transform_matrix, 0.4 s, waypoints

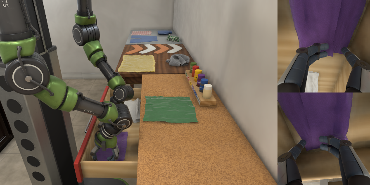R 209 -70 726, 2 1 -100, 99 17 2, 36, tips 0 -57 145, 12 -3 138, -12 -4 138. L 167 113 727, 2 0 -100, -98 -18 -2, 36, tips 0 57 145, 12 4 138, -12 4 137. Base. Camera 480 -663 1369, -20 87 -45, 98 21 -2
right matrix: -0.169 0.985 0.023 0.209 0.986 0.168 0.008 -0.070 0.005 0.024 -1.000 0.726; gripper: 0.036; thumb: 0.000 -0.057 0.145; index: 0.012 -0.003 0.138; middle: -0.012 -0.004 0.138
left matrix: 0.176 -0.984 0.022 0.167 -0.984 -0.176 0.001 0.113 0.003 -0.021 -1.000 0.727; gripper: 0.036; thumb: 0.000 0.057 0.145; index: 0.012 0.004 0.138; middle: -0.012 0.004 0.137
base: 0.000 0.000 0.000

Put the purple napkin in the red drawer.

right matrix: -0.169 0.985 0.024 0.210 0.986 0.168 0.009 -0.070 0.005 0.025 -1.000 0.730; middle: -0.012 -0.004 0.137
left matrix: 0.175 -0.984 0.022 0.167 -0.985 -0.175 0.001 0.113 0.003 -0.022 -1.000 0.730; middle: -0.012 0.003 0.137
